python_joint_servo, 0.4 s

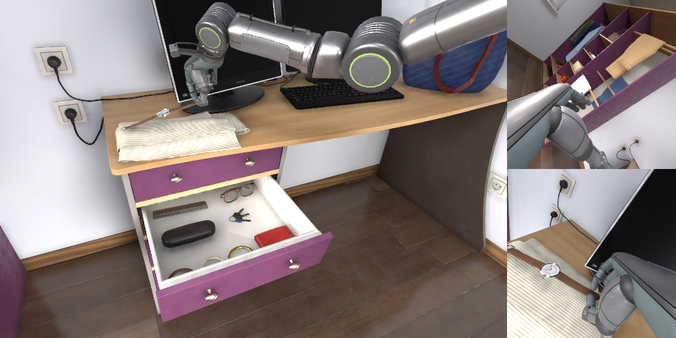R joints 49 22 50 -6 -70 44, 859 -455 836, 2 -2 -100, 74 -67 3, 3, tips 21 41 128, 22 70 130, 7 54 75, -12 51 67, -26 50 60. L joints 3 36 103 71 -21 56, 665 367 968, 54 -84 -7, -84 -54 3, 114, tips 18 13 147, 25 -124 148, 5 -124 149, -15 -125 145, -33 -123 122. Torso joints 742. Camera 436 261 1169, 28 -78 -56, -94 -35 3
right.servo_j([0.848, 0.382, 0.868, -0.101, -1.223, 0.774])
right.gripper.move(0.003)
right.move_thumb(0.021, 0.041, 0.128)
right.move_index(0.022, 0.070, 0.130)
right.move_middle(0.007, 0.054, 0.075)
right.move_ring(-0.012, 0.051, 0.067)
right.move_little(-0.026, 0.050, 0.060)
left.servo_j([0.055, 0.636, 1.802, 1.244, -0.363, 0.983])
left.gripper.move(0.114)
left.move_thumb(0.018, 0.013, 0.147)
left.move_index(0.025, -0.124, 0.148)
left.move_middle(0.005, -0.124, 0.149)
left.move_ring(-0.015, -0.125, 0.145)
left.move_little(-0.033, -0.123, 0.122)
torso.move(0.742)

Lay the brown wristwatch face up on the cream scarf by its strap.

right.servo_j([0.853, 0.375, 0.728, -0.097, -1.105, 0.787])
right.gripper.move(0.000)
right.move_thumb(0.022, 0.050, 0.124)
right.move_index(0.023, 0.061, 0.125)
right.move_middle(0.008, 0.054, 0.074)
left.servo_j([0.055, 0.636, 1.802, 1.245, -0.363, 0.982])
